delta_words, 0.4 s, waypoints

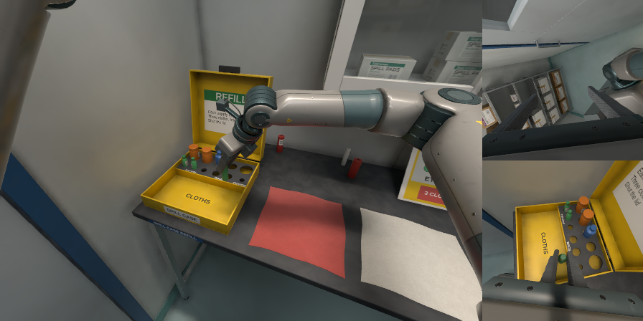R -56 378 484, -38 87 32, 64 0 77, 20. L -291 -153 -104, -22 73 -64, 37 67 64, 128. Base. Head -2 36. Camera 514, 0 59 81, 100 0 0

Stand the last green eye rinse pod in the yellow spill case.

R left 60 away 70 tipleft 1 close 3 L right 0 tipaway 0 B500500501
